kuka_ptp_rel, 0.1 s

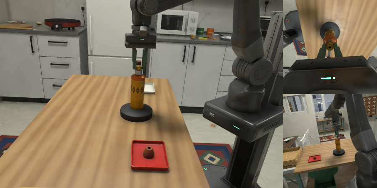R joints 19 28 82 0 70 96, 502 -209 212, 0 0 -100, 91 -42 0, 25. Torso joints 443. Camera 991 469 452, -55 -74 -39, -81 58 6

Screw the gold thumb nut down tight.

PTP_REL {A1 -0.01, A2 -0.11, A3 0.16, A4 0.00, A5 -0.05, A6 12.03}
GRIP(0.0)
